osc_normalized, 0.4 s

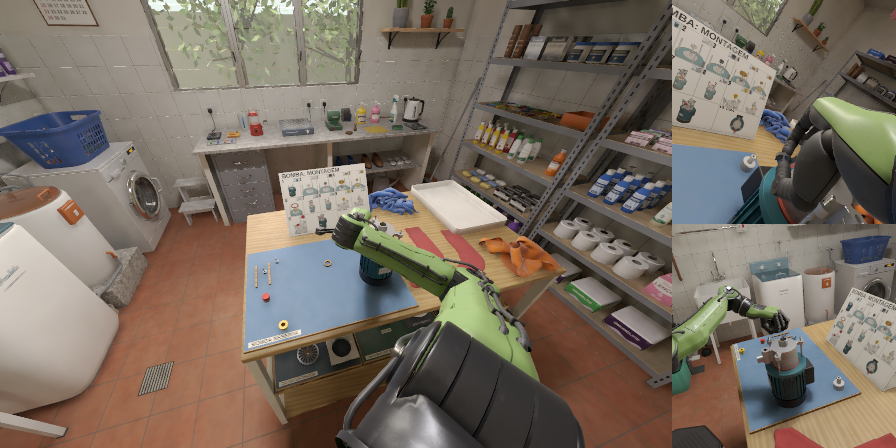R 465 -541 238, 16 -36 -92, 39 -83 39, 2, tips 18 34 106, 19 57 108, 6 45 63, -10 43 55. Base. Head -47 38. Camera 110 -63 733, 54 -57 -62, -73 -69 0

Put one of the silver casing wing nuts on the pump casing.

[-0.005, -0.131, 0.041, 0.179, 0.054, -0.383, 1.00, 0.000, 0.000, 0.000, 0.000, 0.000, 0.000, 0.000, 0.000, 0.000, 0.000, 0.000, 0.000, 0.000, 0.000, 0.000, 0.000, 0.000]
